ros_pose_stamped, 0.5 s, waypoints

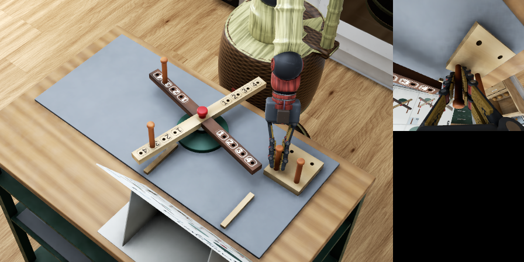R 514 366 938, 41 29 -86, -57 82 0, 15. Camera 1472 869 2346, -49 -41 -77, -64 77 0
pose: {position: {x: 0.5143, y: 0.3656, z: 0.9380}, orientation: {x: -0.291, y: 0.921, z: 0.077, w: 0.248}}
gripper: {position: 0.0148}

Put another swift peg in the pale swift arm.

pose: {position: {x: 0.5025, y: 0.3485, z: 1.0070}, orientation: {x: -0.342, y: 0.903, z: 0.090, w: 0.244}}
gripper: {position: 0.0077}
